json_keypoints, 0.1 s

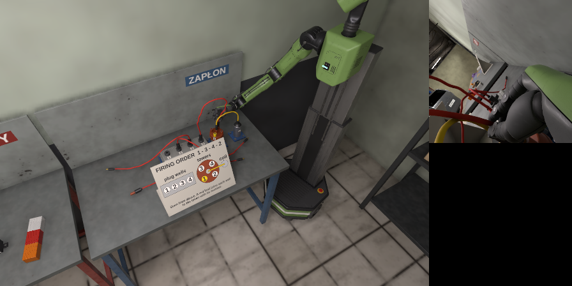R 535 -393 185, 81 57 -10, 58 -82 -3, 4, tips 16 33 126, 24 50 126, 6 54 126, -10 43 56. Base. Camera 1348 534 1348, -43 -51 -75, -76 65 -1
{"arm": {"points": [437.2, -462.2, 196.8, 527.8, -383.4, 185.1, 541.5, -402.9, 184.5], "thumb": [15.9, 33.5, 126.1], "index": [23.9, 50.4, 125.7], "middle": [6.3, 54.2, 126.3], "ring": [-10.3, 42.7, 55.5]}, "base": [0.0, 0.0, 0.000]}

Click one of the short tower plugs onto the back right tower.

{"arm": {"points": [437.6, -461.2, 196.3, 529.3, -384.1, 184.7, 540.8, -400.4, 184.1], "thumb": [17.4, 62.0, 115.1], "index": [20.4, 38.4, 120.7], "middle": [5.3, 42.2, 119.8], "ring": [-10.3, 42.8, 55.4]}}
